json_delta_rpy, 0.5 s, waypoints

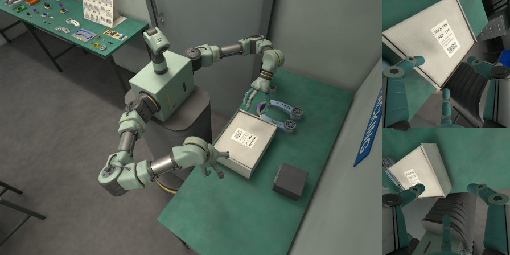R 442 -206 213, 0 42 -91, -77 -58 -27, 93, tips 0 -55 146, 47 27 146, -47 27 147. L 439 147 179, -3 -65 -76, -9 -76 64, 95, tips 0 55 147, 48 -28 147, -49 -28 147. Base. Camera 689 -555 1038, -41 42 -81, 81 58 -10

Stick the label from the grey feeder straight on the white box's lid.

{"right": {"position": {"x": 0.1, "y": -0.1, "z": -0.2}, "thumb": {"thumb_x": 0.0, "thumb_y": -0.2, "thumb_z": -0.1}, "index": {"index_x": -0.3, "index_y": -0.2, "index_z": 0.5}, "middle": {"middle_x": -0.8, "middle_y": 0.4, "middle_z": -0.5}}, "left": {"position": {"x": 4.0, "y": 116.0, "z": 18.1}, "rotation": {"roll": 0.3, "pitch": 0.4, "yaw": 0.1}, "thumb": {"thumb_x": 0.0, "thumb_y": 0.3, "thumb_z": 0.0}, "index": {"index_x": -0.7, "index_y": 0.5, "index_z": 0.4}, "middle": {"middle_x": 0.3, "middle_y": 0.3, "middle_z": 0.2}}, "base": {"forward": 0.3, "left": 0.4, "turn_left": 0.0}}
